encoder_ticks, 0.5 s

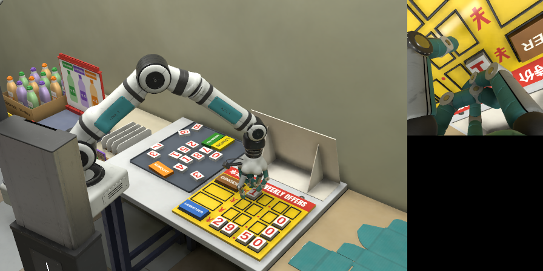R joints 48 42 90 -2 50 -38, 441 -440 53, -5 1 -100, 99 -16 -5, 52, tips 0 -49 146, -14 4 118, 16 22 147, -16 22 147, 20 7 91. Torso joints 666. Base. Camera -870 -1069 1173, 72 45 -52, 51 -86 -4
2599,2528,3073,2023,2618,1620,52,0,-49,146,-14,4,118,16,22,147,-16,22,147,20,7,91,666,0,0,2048

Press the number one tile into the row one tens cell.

2599,2565,3070,2016,2588,1625,54,0,-49,146,-17,6,113,16,24,148,-16,25,148,20,7,93,665,0,0,2048
